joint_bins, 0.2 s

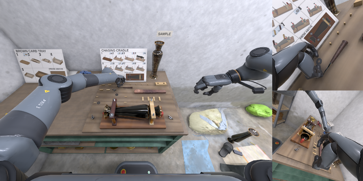R joints 55 108 -61 104 157 -67 -85, 462 -352 221, 5 23 -97, 17 96 24, 17, tips 17 23 107, 26 70 109, 6 44 75, -13 40 66. L joints 77 35 -101 56 93 -24 18, 755 140 10, -1 -3 -100, -91 41 0, 15, tips 17 -25 107, 26 -68 108, 6 -44 75, -13 -40 67. Torso joints 626. Base. Head 0 47. Camera 130 0 601, 68 0 -73, 0 -100 0

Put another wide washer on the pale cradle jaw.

128 128 128 128 128 128 128 46 128 128 128 128 128 128 128 128 128 128 128 128 128 128 128 128 128 127 128 40 128 128 128 128 128 128 128 128 128 128 128 128 128 128 128 128 128 128
